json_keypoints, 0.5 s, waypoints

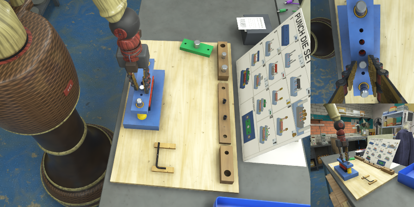R 466 55 1009, 5 3 -100, 98 18 6, 28. Base. Camera 713 -472 1774, -19 51 -84, 96 28 -5
{"arm": {"points": [459.8, 52.0, 1128.4, 442.6, 50.8, 1007.2, 489.9, 59.3, 1010.0]}, "base": [0.0, 0.0, 0.000]}

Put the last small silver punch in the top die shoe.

{"arm": {"points": [497.0, 91.3, 1158.5, 471.0, 86.2, 1038.4, 524.6, 95.8, 1038.6]}, "base": [-0.1, 0.0, 0.000]}
